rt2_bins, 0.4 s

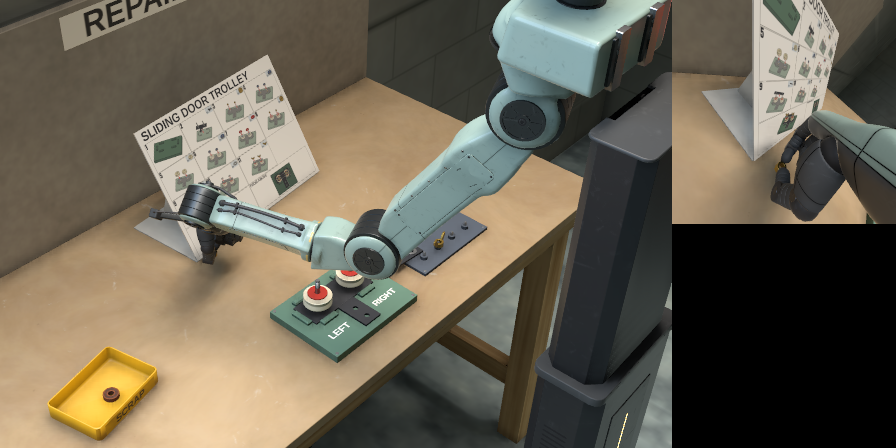R 698 103 39, 7 0 -100, 44 -90 3, 3, tips 22 39 129, 25 68 131, 8 53 81, -13 50 71. Base. Camera -549 1164 1390, 51 -59 -62, -75 -66 1

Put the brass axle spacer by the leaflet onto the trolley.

0 109 120 142 128 128 185 255 128 128 128 128 128 128 128 128 128 128 128 128 128 128 128
